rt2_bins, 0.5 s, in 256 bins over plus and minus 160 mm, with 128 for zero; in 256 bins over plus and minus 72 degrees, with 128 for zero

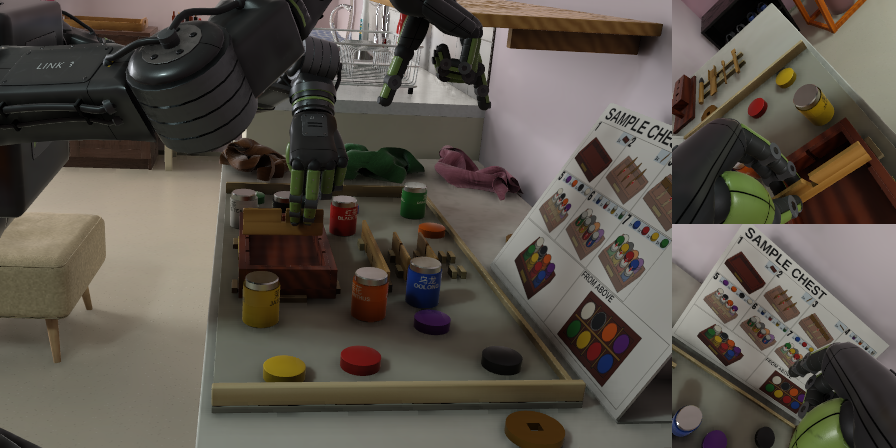R 579 -182 1072, 0 0 -100, 100 0 0, 72, tips 15 -12 123, 15 105 124, 6 43 75, -10 40 66, -21 39 60. L 442 -52 885, 0 0 -100, -1 100 0, 1, tips 15 -39 124, 24 -55 125, 6 -55 125, -10 -42 56, -22 -42 51. Base. Camera 347 -1031 1208, 14 94 -32, 99 -12 6

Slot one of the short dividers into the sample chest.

0 128 128 128 128 128 128 64 128 128 128 128 128 128 128 128 128 128 128 128 128 128 128 127 128 120 128 128 127 255 128 128 128 128 128 128 128 128 128 128 128 128 128 128 128 128 128 128
